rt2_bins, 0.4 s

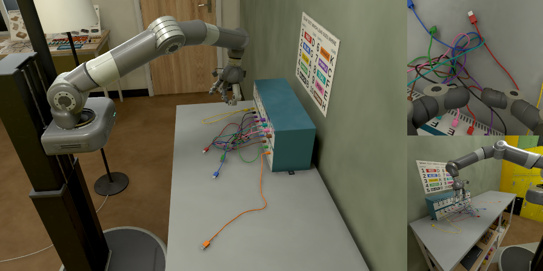R 633 273 200, -16 -18 -97, -37 92 -11, 12, tips 0 -19 158, 30 125 157, 0 17 160, -30 125 157. Base. Camera 510 -1015 893, 0 83 -55, 100 -4 -5

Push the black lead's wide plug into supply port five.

0 141 121 91 123 120 202 234 128 128 128 128 128 128 128 128 128 128 128 128 128 128 128
